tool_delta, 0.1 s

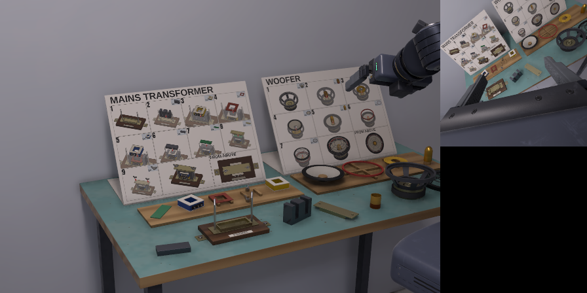R 326 318 1256, -25 54 80, 97 17 18, 110. Base. Camera 689, 0 33 94, 100 0 0

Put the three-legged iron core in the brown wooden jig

R500498501500500500500 B531544457
